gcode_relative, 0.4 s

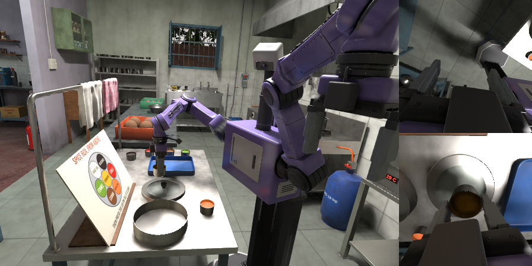R 420 -248 123, 0 -1 -100, -15 -99 1, 61. L 340 479 453, 0 0 -100, 0 -100 0, 94. Base. Camera 683 663 573, -43 -86 -28, -90 44 6

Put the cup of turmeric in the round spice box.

T1 G91 G1 X18.1 Y85.0 Z-2.0 A0.0 B0.1 C3.6 S58.7
